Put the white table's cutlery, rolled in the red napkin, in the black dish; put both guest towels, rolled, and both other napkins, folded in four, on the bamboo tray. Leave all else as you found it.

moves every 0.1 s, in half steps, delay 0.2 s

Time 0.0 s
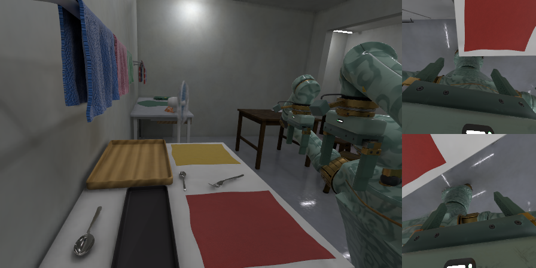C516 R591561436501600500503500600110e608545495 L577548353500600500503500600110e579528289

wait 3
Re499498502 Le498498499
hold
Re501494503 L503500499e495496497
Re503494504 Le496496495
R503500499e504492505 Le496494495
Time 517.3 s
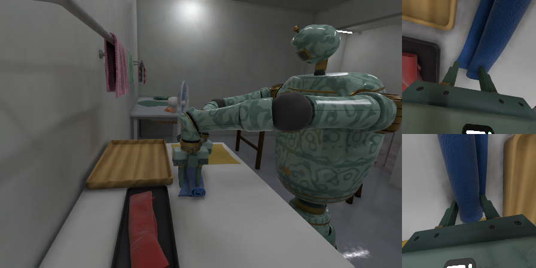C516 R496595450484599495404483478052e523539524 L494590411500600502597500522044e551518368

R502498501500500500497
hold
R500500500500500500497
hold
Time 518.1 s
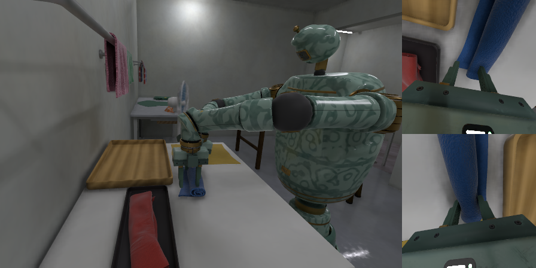C516 R496595450484599495404483478040e523539524 L494590411500600502597500522044e551518368

R502500501500500500497
hold
R500498500500500500497
hold
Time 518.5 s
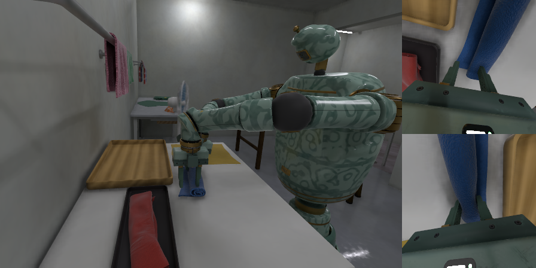C516 R496595450484599495404483478034e523539524 L494590411500600502597500522044e551518368

R500500500500500500497
R502500501
hold
hold
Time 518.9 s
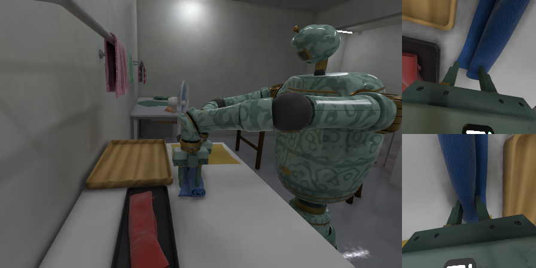C516 R496595450484599495404483478029e523539524 L494590411500600502597500522044e551518368

hold
R502502501
hold
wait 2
R503502499
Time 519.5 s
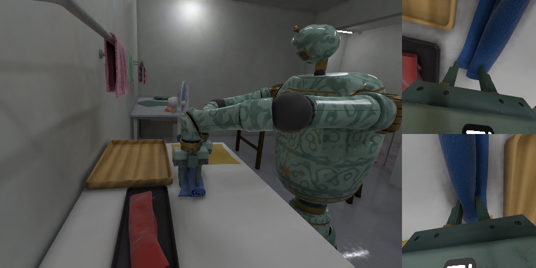C516 R496595451484599495404483478029e523539524 L494590411500600502597500522044e551518368

hold
hold
hold
R500502500
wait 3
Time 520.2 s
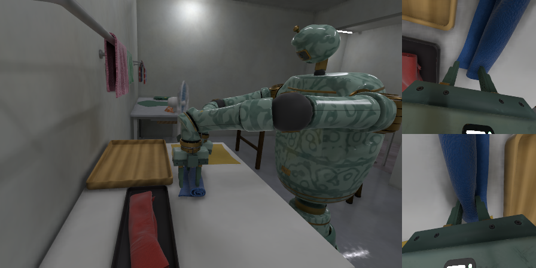C516 R496596450484599495404483478029e523540524 L494590411500600502597500522044e551518368

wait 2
L502490501500500504500
L503480499499500506500
L503474499499500506500
L500476500499500506500e504476493
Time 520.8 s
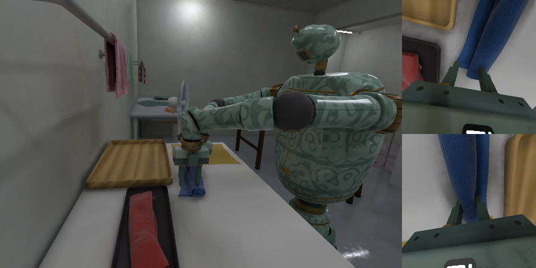C516 R496596450484599495404483478029e523540524 L494588411498600501597502522044e551517367

L500486500
R502500501 L500494500499500502500
hold
hold
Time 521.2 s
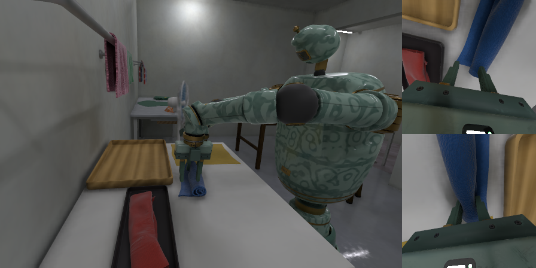C516 R496596450484599495404483478029e523540524 L494585411494600501597505522044e552514366

L506498501500500504526
L512498502498500508500
L519496503497500514500
L522498505497500519500
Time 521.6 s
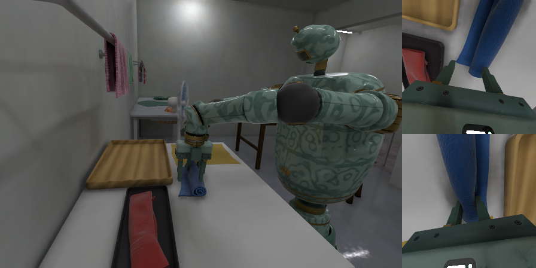C516 R496596450484599495404483478029e523540524 L495585411491600500597509522070e553513364

L522502505497500519500
L519510503496500516500
L514516503497500514500
L510522503497500510500
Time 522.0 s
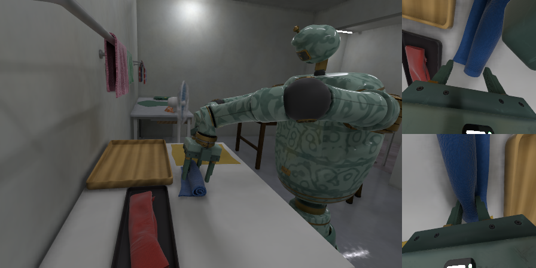C516 R496596450484599495404483478029e523540524 L500586412478597497595522522070e555510360

L504526502499500506500
L500526500
L501522498
L500516500
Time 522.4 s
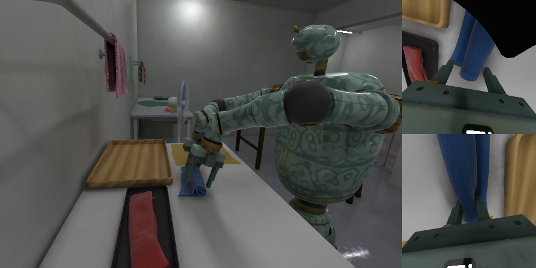C516 R496596450484599495404483478029e523540524 L501591412473596496594528522070e555513359

L500508500
L500502500
hold
hold
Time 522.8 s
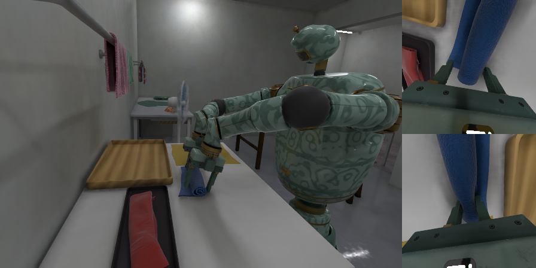C516 R496596450484599495404483478029e523540524 L500593412473596496594528522070e555515359

L500498500500500500497
hold
L502500501
L502500501500500500497
hold
L500498500500500500497
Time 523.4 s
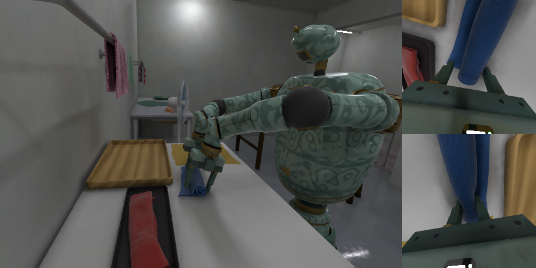C516 R496596450484599495404483478029e523540524 L500593412473596496594527522064e555515359

hold
L500500500500500500497
hold
L503500499500500500497
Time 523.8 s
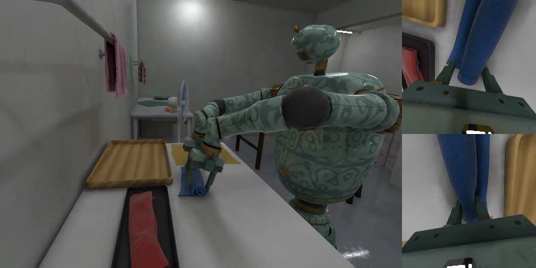C516 R496596450484599495404483478029e523540524 L500593412473596496594527522058e555515360

L503498499
L500498500499500502497
hold
L502500501500500500497
